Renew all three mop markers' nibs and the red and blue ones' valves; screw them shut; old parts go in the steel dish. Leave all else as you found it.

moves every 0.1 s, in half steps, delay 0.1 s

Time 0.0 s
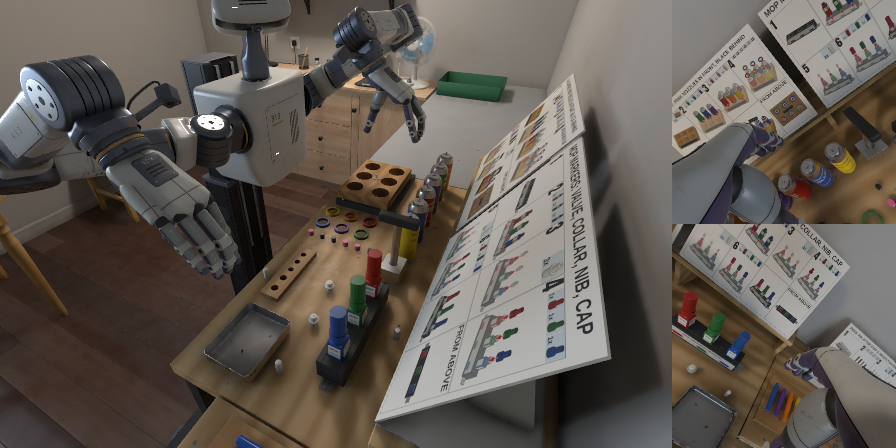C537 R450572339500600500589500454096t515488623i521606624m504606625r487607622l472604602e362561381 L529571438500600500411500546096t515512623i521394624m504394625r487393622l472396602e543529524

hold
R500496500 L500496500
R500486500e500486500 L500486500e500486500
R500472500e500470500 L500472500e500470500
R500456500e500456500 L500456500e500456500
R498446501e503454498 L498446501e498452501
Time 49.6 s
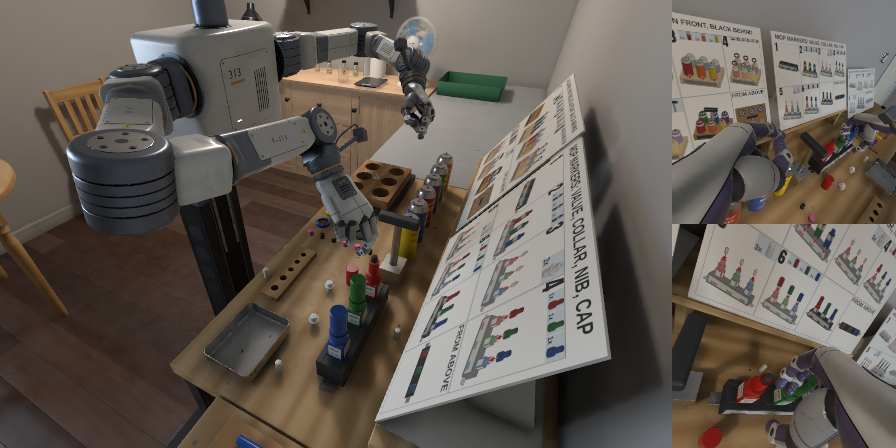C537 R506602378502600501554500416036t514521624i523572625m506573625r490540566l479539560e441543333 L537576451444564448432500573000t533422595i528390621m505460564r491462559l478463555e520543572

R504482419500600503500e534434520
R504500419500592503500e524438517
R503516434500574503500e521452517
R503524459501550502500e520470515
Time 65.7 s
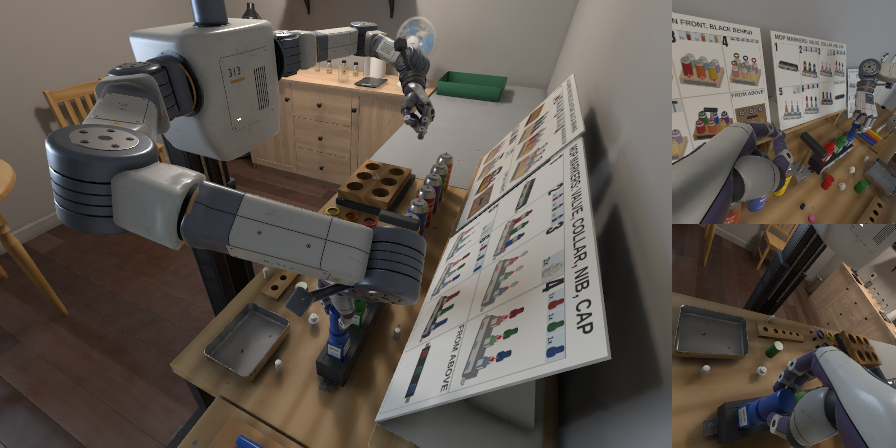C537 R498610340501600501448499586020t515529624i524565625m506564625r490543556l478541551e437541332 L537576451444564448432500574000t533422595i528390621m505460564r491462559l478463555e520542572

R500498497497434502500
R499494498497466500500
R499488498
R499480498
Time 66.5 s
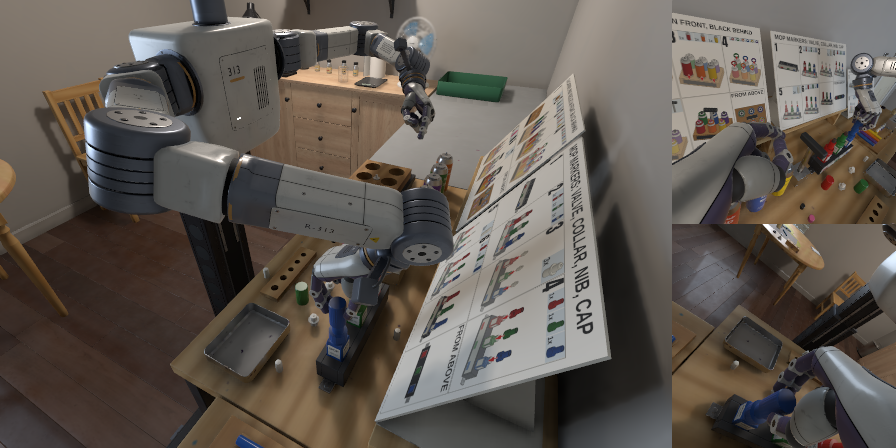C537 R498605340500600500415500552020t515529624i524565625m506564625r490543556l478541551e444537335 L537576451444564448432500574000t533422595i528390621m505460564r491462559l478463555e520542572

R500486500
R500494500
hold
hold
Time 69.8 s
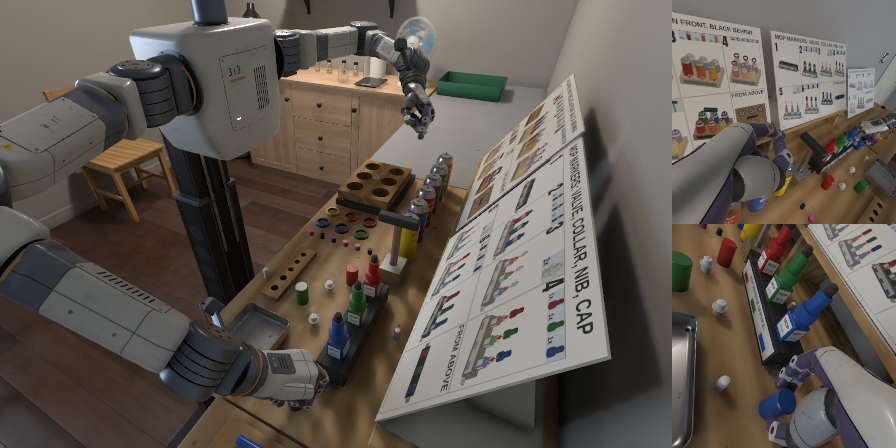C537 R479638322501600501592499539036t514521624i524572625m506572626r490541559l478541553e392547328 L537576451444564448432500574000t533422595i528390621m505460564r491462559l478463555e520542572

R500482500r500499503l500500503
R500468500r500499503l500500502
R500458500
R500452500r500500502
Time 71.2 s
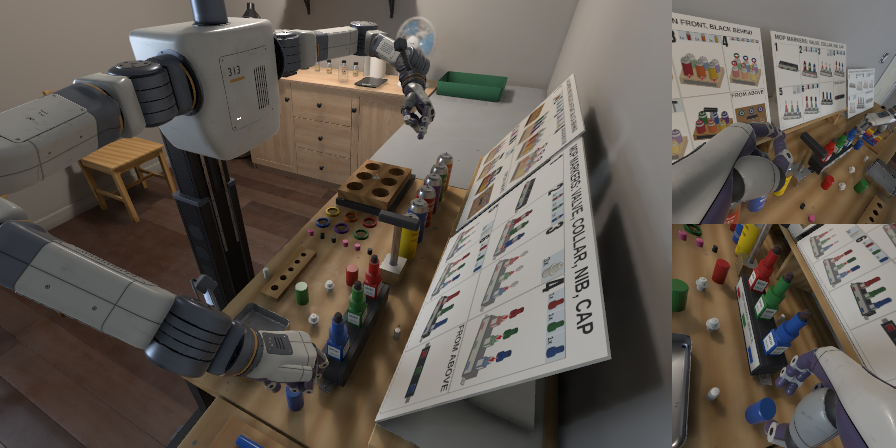C537 R479626322501600500592499539039t515519625i523576626m506569624r490540566l479539559e387544329 L537576451444564448432500574000t533422595i528390621m505460564r491462559l478463555e520542572

Rt500476497i494520497m502484460
Ri495512497m501495477
Ri498505498m501500489
Ri499502499m500500495
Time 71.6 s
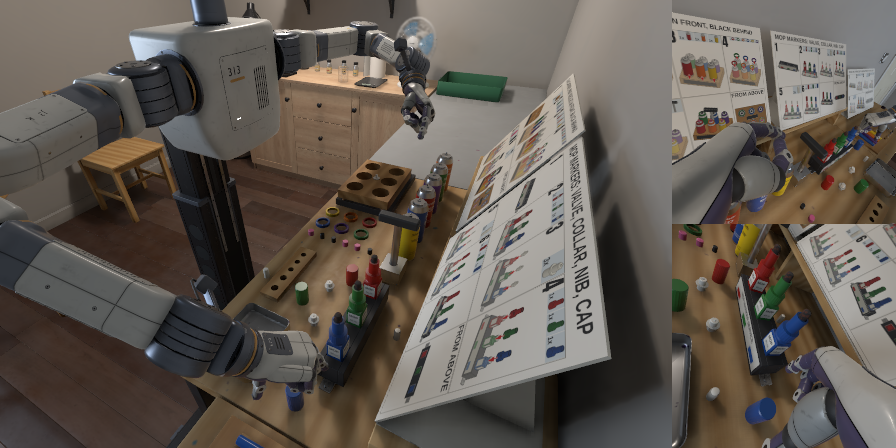C537 R479626322501600501592499539069t515490624i516604625m506543579r490540566l479539559e387544329 L537576451444564448432500574000t533422595i528390621m505460564r491462559l478463555e520542572

hold
R501486502t501511501i500489501
R505462504500504500500i500488501
R517432515500508500500t500514501i500488500
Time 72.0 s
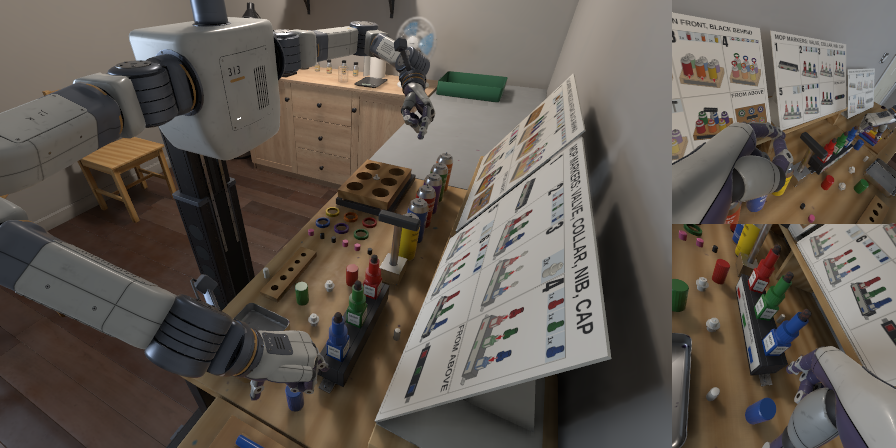C537 R479626322501600501592499539066t515491624i515600625m506543574r490540566l479539559e387544329 L537576451444564448432500573000t533422595i528390621m505460564r491462559l478463555e520542572

R534410532500514500500t500512500i500490499
R555404554500518500500t500513500i500489500e510476498 Le501500502
R575416572498520501500t500512500i500488500e536472492
R576446574500518503500t500511500i500488500e555472488
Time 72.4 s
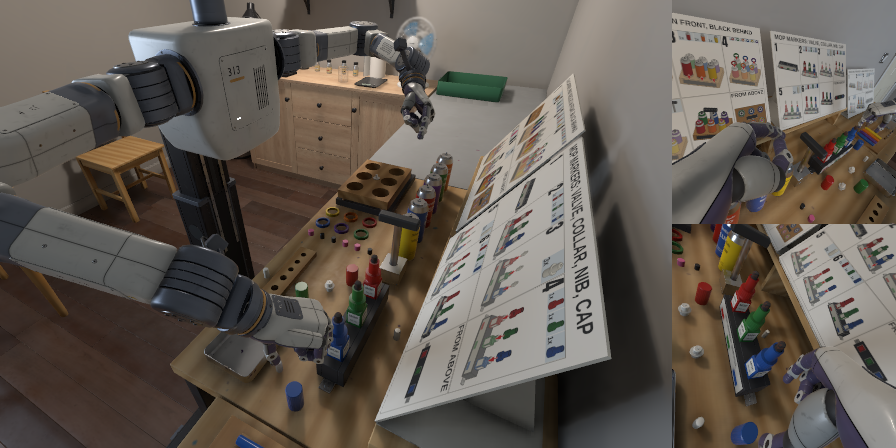C537 R485610327501600500595499531040t515508624i515584625m506543574r490540566l479539559e385541330 L537576451444564448432500574000t533422595i528390621m505460564r491462559l478463555e520542572

R562482561501514502500t500510500i500488500e554484489
R538502537t500509500i500495500e537492494
R517506517t500508500i500495500e518494497
Rt500501499i500495499
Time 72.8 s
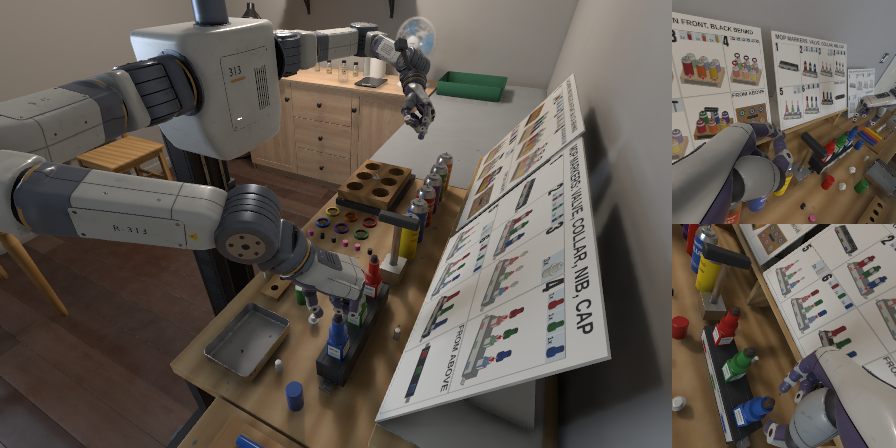C537 R497604339500600500598500522020t515521625i515570626m506543574r490540566l479539559e394537328 L538576452444564448432500573000t533422595i528390621m505460564r491462559l478463555e520543572

Rt500506498i501489498m500500498r500501498l500500498
Rt500502500i500498500m500501500r500501500l500499500
Rt500508499i500495499m500500499r500500499l500500499
Rt499499501i499502501m500500501r500500501l500500501
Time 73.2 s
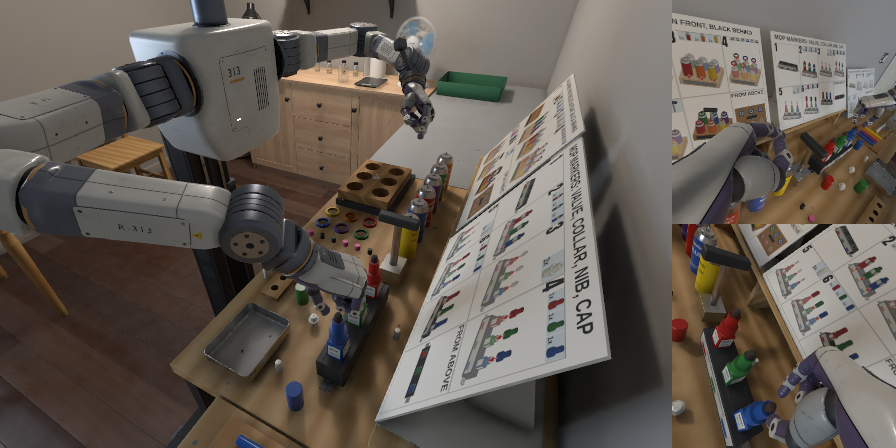C537 R498604340500600500598500522011t515527623i516563624m506543573r490540565l479539559e395537328 L537576451444564448432500574000t533422595i528390621m505460564r491462559l478463555e520543572

R500502500t499499501i499503501m500500501
R499510498t500497501r500500501
R500520500
R502524499i500501500
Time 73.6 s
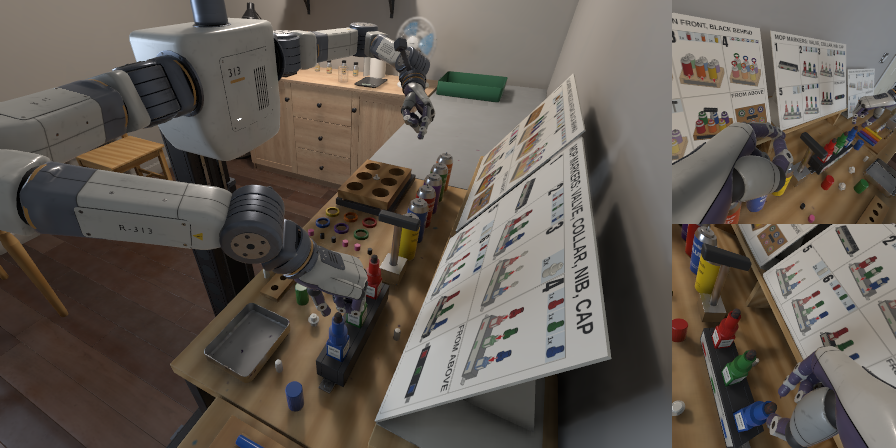C537 R498605340500600500598500522013t515527624i515566626m506544574r490540566l479539559e395537328 L537576451444564448432500574000t533422595i528390621m505460564r491462559l478463555e520543572

R502524499
R500516497
R500510500t500506500i500494500
hold
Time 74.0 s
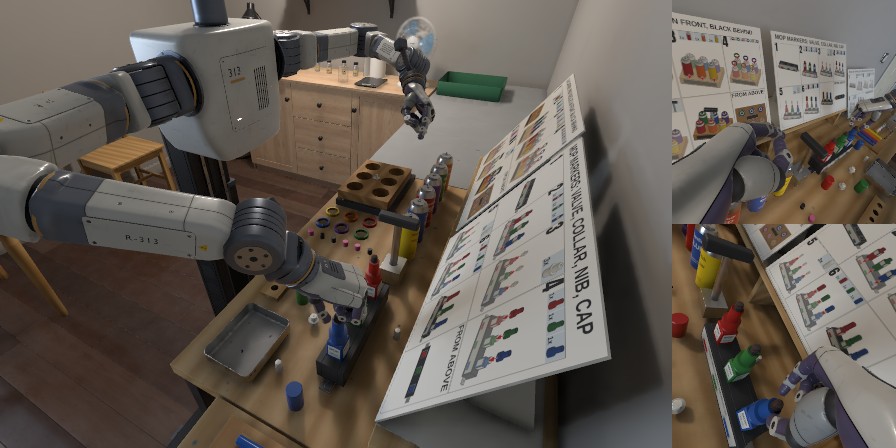C537 R498609339500600500598500522013t515527624i515566626m506544574r490540566l479539559e396538327 L537576451444564448432500573000t533422595i528390621m505460564r491462559l478463555e520543572

Rt500505500i501494500
Rt500505500i501494500
Rt500505500i501494500
Rt500505500i500499500
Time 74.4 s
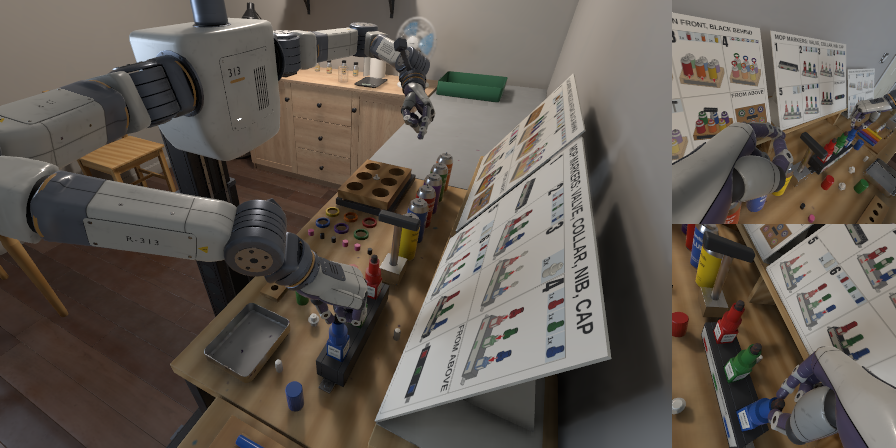C537 R498610339500600500598500522004t515533625i516560626m506544574r490540566l479539559e396538327 L537576451444564448432500573000t533422595i528390621m505460564r491462559l478463555e520543572

Rt500504498i500495498
Rt501508497i501491497m500500497r500500497l500500497 L500500500
R499498498l501500497 Le503494500
R497484500i501491497m500500497r500500497
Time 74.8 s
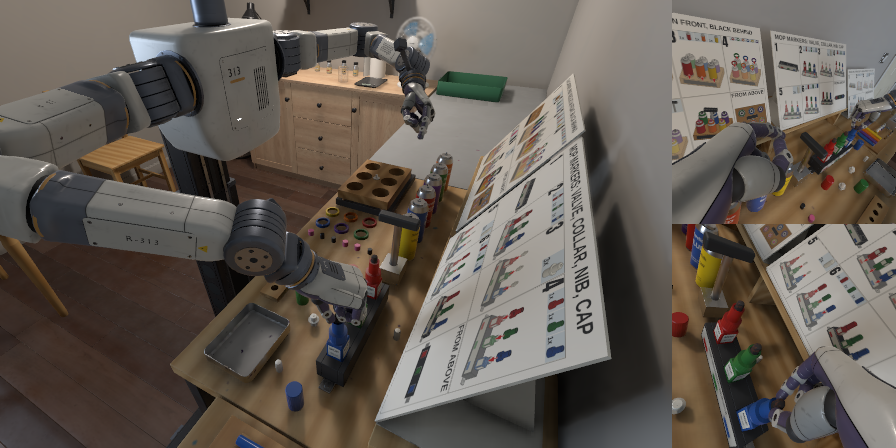C537 R498610339500600500598500522002t515534624i516558626m506544573r490540565l479539559e396538327 L537576451444564448432500574000t533422595i528390621m505460564r491462559l478463555e520543572

R494470502500498500500m500500497r500500497l501501498
R478478503500492500500t500508498m500500497l500500498
R455498505500482500500m500500497r500500497l500500498
R422528508500468500500m500500497l500500498
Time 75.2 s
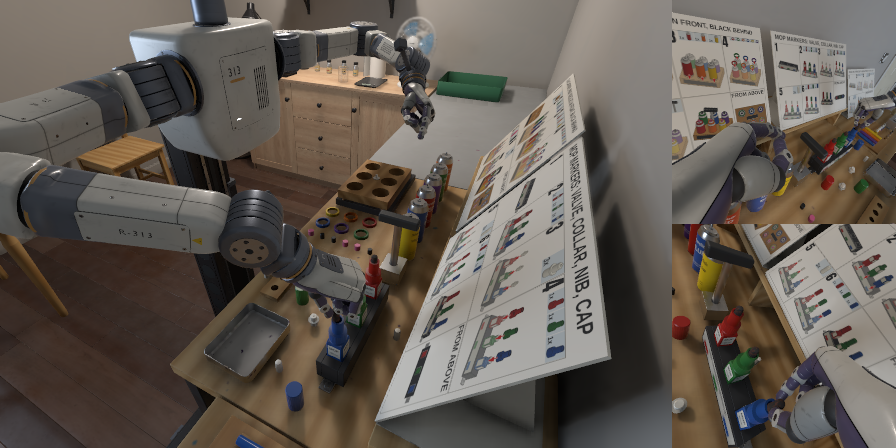C537 R496606340500600500597500524001t515534624i516557626m506544569r490540561l479540555e394538328 L537576451444564448432500574000t533422595i528390621m505460564r491462559l478463555e520542572

R402548510500456500500
R389564512500446500500m500500497r500501498l500501498
R387570513502440499500
R392572512502442499500
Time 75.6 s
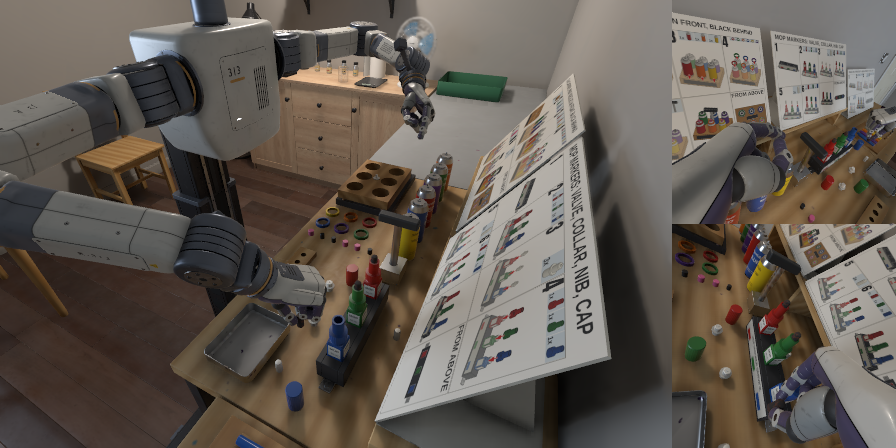C537 R479614341500600500587500549001t515534624i516557626m506544566r490540559l479540553e381542331 L537576451444564448432500573000t533422595i528390621m505460564r491462559l478463555e520542572

R403570511502448499500r499502499l500501500
R424562509500460500500
R450550505500472500500
R475530503
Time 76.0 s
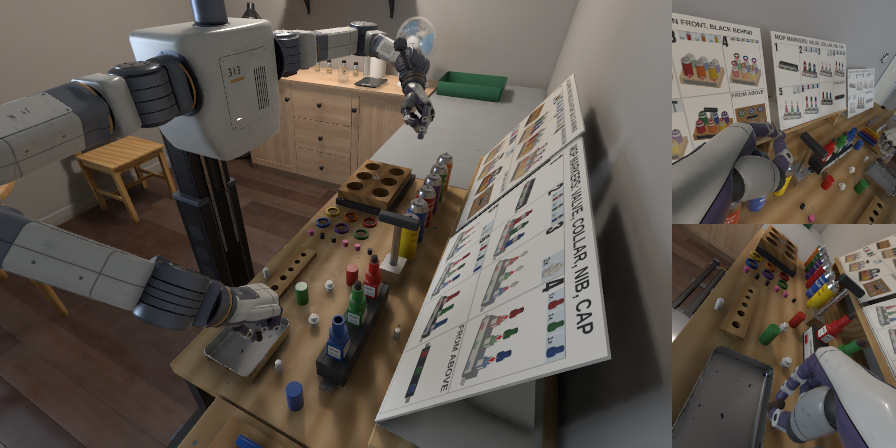C537 R460627344501600501566499576001t515534624i516557626m506544565r490542557l478541552e374544334 L537576451444564448432500573000t533422595i528390621m505460564r491462559l478463555e520542572

hold
hold
hold
R502512499
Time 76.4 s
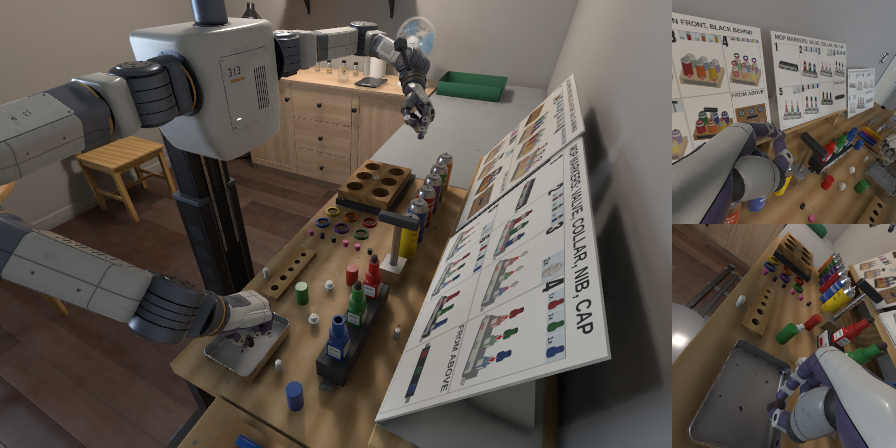C537 R457631344501600501561499579001t515534624i516557626m506544565r490543557l478541552e374544334 L537576451444564448432500573000t533422595i528390621m505460564r491462559l478463555e520542572

R500526497
R499536498
R500536500
R500528500
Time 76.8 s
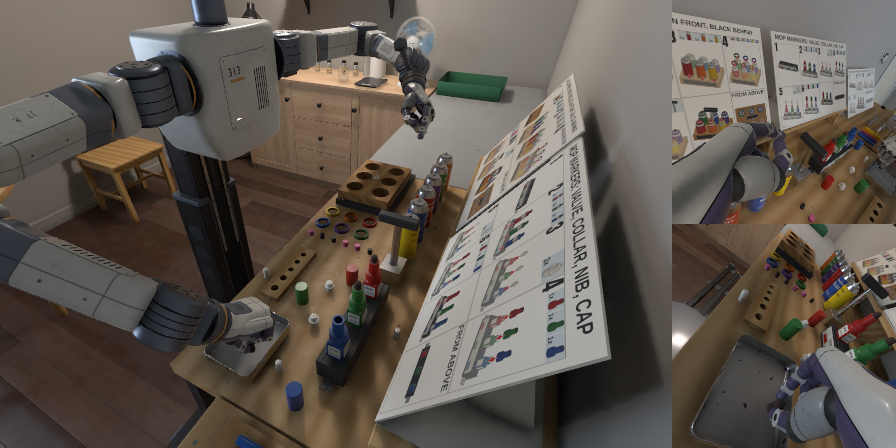C537 R457636344501600501561499579001t515534624i516557626m506544565r490543557l478541552e377545333 L537576451444564448432500573000t533422595i528390621m505460564r491462559l478463555e520542572

R500520500500498500500t500506498i501494498
R500510500t500502500i500498500
Rt500499500i500501500
Rt500497500i500503500
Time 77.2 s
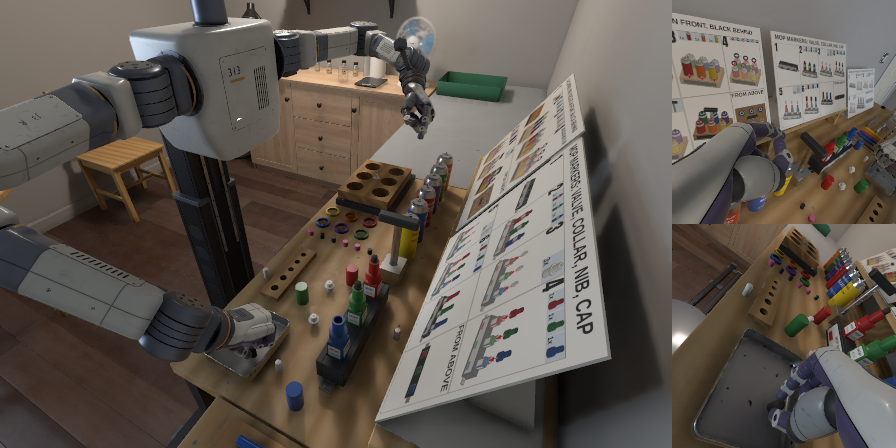C537 R457639344501600501560499580003t515533625i516558626m506544565r490543557l478541552e379545332 L537576451444564448432500574000t533422595i528390621m505460564r491462559l478463555e520542572

Rt500495499i499505499
Rt500492499i499509499m500499503r500500502l500500502
Rt500495500i499507500m500498504r501497504l501498505
Rt500498500m500500507r501497504
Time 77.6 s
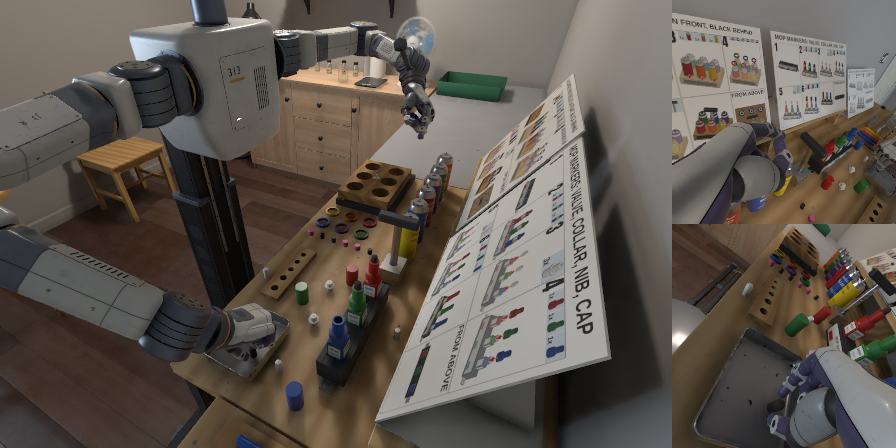C537 R457639344501600501560499580012t515527624i515565625m506543566r490542559l478541553e379545332 L537576451444564448432500574000t533422595i528390621m505460564r491462559l478463555e520542572

R503488500r500499503l500500503
R503468500500502500500t500501500r500500502l500500502
R515444504500508500500i500499500m500500502r500500502
R537426511500518500500m500500502r500500502l501499502
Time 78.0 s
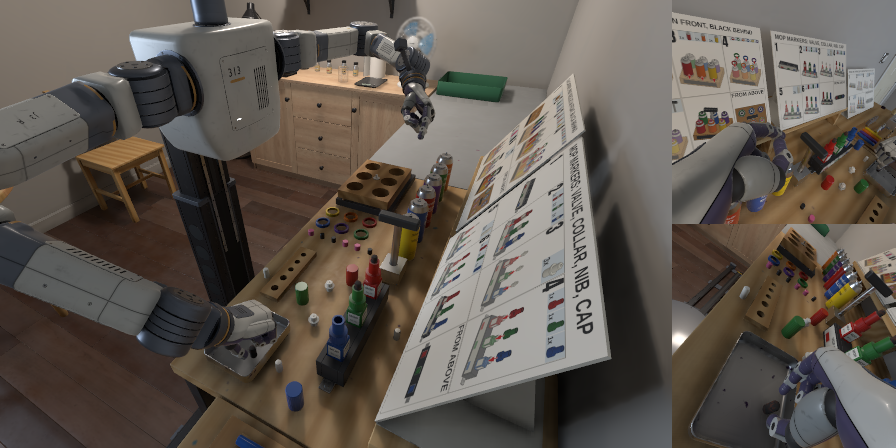C537 R457635344501600501561499579014t515526624i515568626m506544572r490540563l478540558e377545332 L537576451444564448432500574000t533422595i528390621m505460564r491462559l478463555e520542572

R564418519498530501500r500500502
R586418523498538501500r500500502
R599420526500542500500
R604424527500544500500
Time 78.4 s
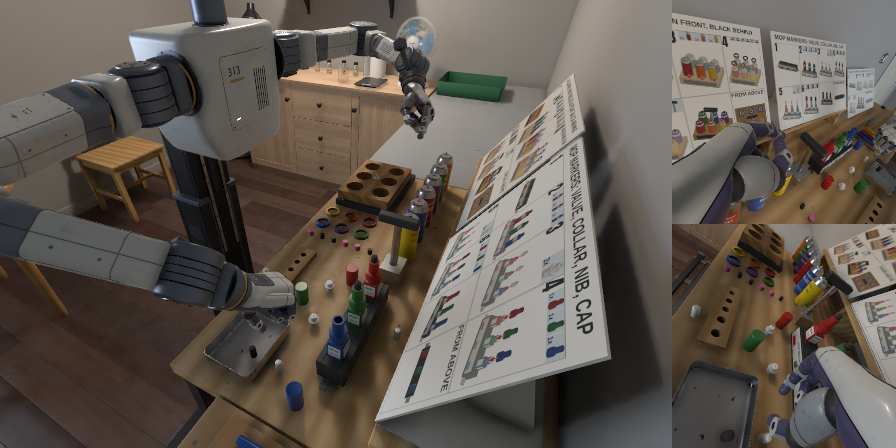C537 R470620347500600500576500565013t515527624i515567626m506543574r490540565l479539560e377544333 L537576451444564448432500573000t533422595i528390621m505460564r491462559l478463555e520542572

R605430529500546500500e567480480 Le501500502
R611434530500546500500e581470480
R609446531502542499500e594472481
R605460529500538500500e597474486
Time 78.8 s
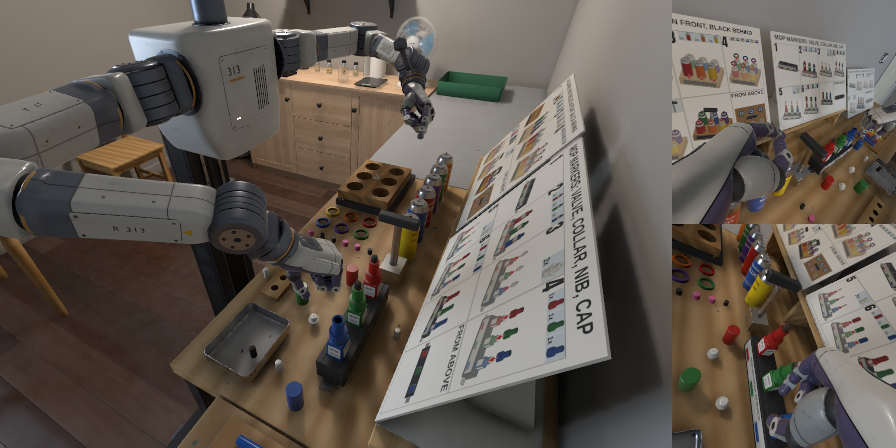C537 R491607353500600500592500540013t515527624i515567626m506543574r490540566l479539560e389540329 L537576451444564448432500574000t533422595i528390621m505460564r491462559l478463555e520542572

R588480524500530500500e584482491
R557502516500520500500e564488497
R530514508502512499500
hold
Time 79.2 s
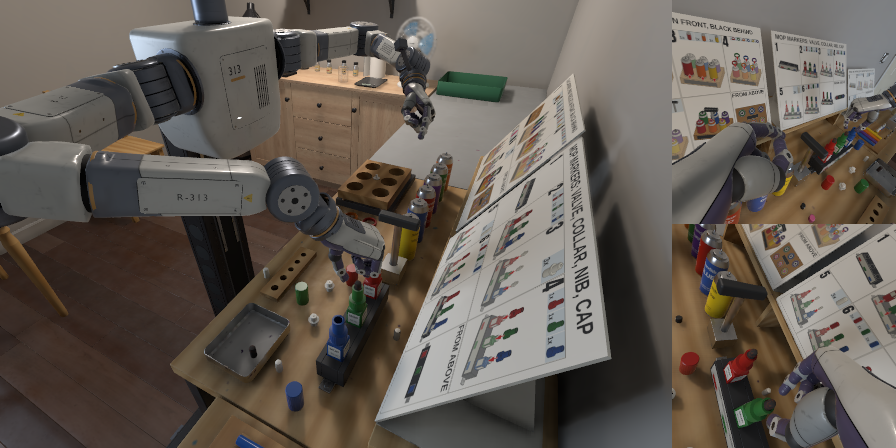C537 R506604357499600500597501523013t515527624i515567626m506543574r490540566l479539560e406536327 L537576451444564448432500574000t533422595i528390621m505460564r491462559l478463555e520542572

hold
hold
hold
R500512500
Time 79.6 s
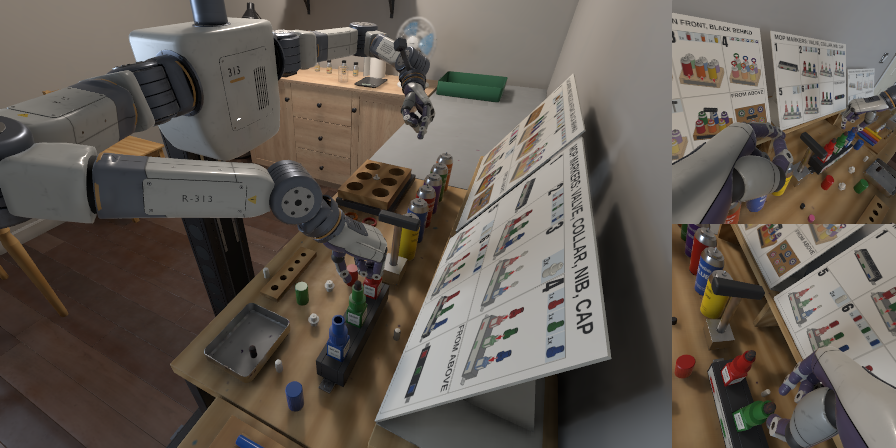C537 R507604357500600500598500522013t515527624i515567626m506543574r490540566l479539560e407536327 L537576451444564448432500574000t533422595i528390621m505460564r491462559l478463555e520543572

R500522500
R500526500
R500522500
R500516500
